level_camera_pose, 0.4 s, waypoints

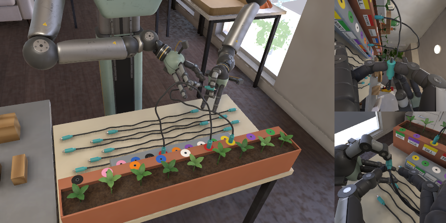R 151 525 811, 82 43 -37, -40 -4 -92, 27, tips 0 -24 145, 23 103 129, 0 22 147, -23 99 132. L 196 546 785, -39 -3 -92, -5 -100 6, 7, tips 0 14 128, 23 -84 143, 0 -10 129, -23 -78 145. Base. Camera 711, 4 64 77, 100 -7 0
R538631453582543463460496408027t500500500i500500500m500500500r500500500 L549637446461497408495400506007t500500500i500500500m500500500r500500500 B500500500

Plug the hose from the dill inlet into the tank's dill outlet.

R545635450582544463460497408028r500503497 L549637446461497408495400506000t500484489i500495497m500526481
